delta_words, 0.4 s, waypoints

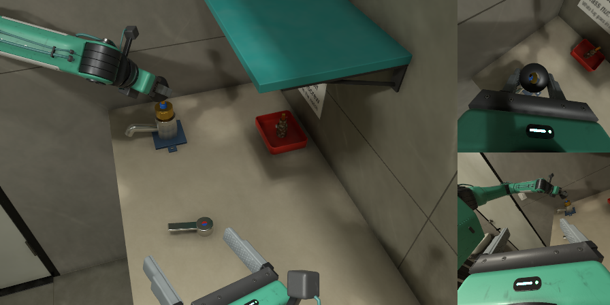R -50 442 254, -58 7 81, 78 33 54, 110. L -190 592 810, 38 72 57, 83 1 -56, 55. Base. Camera 773, -1 72 70, 100 1 0

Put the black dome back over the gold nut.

R right 0 tipaway 0 L left 1 down 37 away 9 tipaway 0 close 10 B500500500
